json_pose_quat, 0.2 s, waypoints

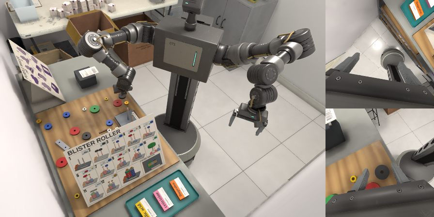R 292 -318 64, -44 -38 -82, -65 76 0, 63. L 478 415 315, 0 0 -100, 0 -100 0, 110. Base. Camera 1188 245 1090, -63 -19 -75, -37 93 8
{"right": {"position": [0.292, -0.318, 0.064], "rotation": [0.283, 0.333, -0.893, 0.105], "gripper": 0.063}, "left": {"position": [0.478, 0.415, 0.315], "rotation": [0.000, 1.000, 0.000, 0.000], "gripper": 0.110}, "base": [0.000, 0.000, 0.000]}

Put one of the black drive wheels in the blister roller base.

{"right": {"position": [0.292, -0.318, 0.058], "rotation": [0.282, 0.335, -0.893, 0.103]}, "base": [0.000, 0.000, -0.001]}
